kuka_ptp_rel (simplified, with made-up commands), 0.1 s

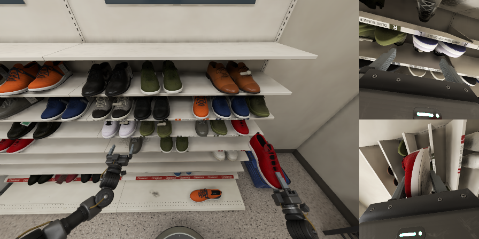R joints -18 53 -48 89 69 16 -33, 396 -489 899, 99 2 13, 13 0 -99, 53. L joints 5 35 -44 88 42 -4 36, 586 358 890, 100 2 0, -2 100 1, 110. Torso joints 828. Base. Head 0 42. Camera 134 -1 1530, 74 0 -67, 0 -100 0

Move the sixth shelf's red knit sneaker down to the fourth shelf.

R: PTP_REL {A1 0.55, A2 0.51, A3 -1.39, A4 0.05, A5 1.02, A6 -0.54, A7 0.34}
R: GRIP(43.0)
L: PTP_REL {A1 0.04, A2 0.05, A3 0.00, A4 0.23, A5 -0.03, A6 -0.21, A7 -0.11}
SET_torso({t1 -2.4})
